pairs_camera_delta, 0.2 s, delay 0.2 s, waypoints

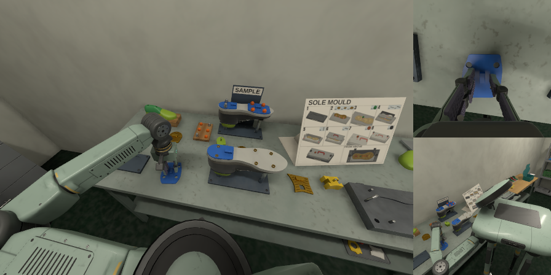R -157 137 602, 0 71 71, 100 0 0, 30. Base. Head -12 45. Camera 1349, 0 -71 -71

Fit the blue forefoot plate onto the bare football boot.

position x=+0 y=+1 z=+2 | base forward=+0 left=+0 turn_left=+0.0 | head pan=-0.1 tilt=+0.0
